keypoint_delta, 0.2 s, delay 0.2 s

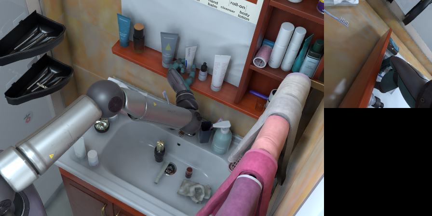R 138 1095 1007, 49 -9 87, -87 0 49, 21, tips 15 27 125, 24 63 125, 6 63 125, -10 40 66, -21 39 59. Camera 1542, 3 80 60, 100 -4 0

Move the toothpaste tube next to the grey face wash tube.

R497491500488500506521500489t501514497i499492498m500496498r500500495l501501496
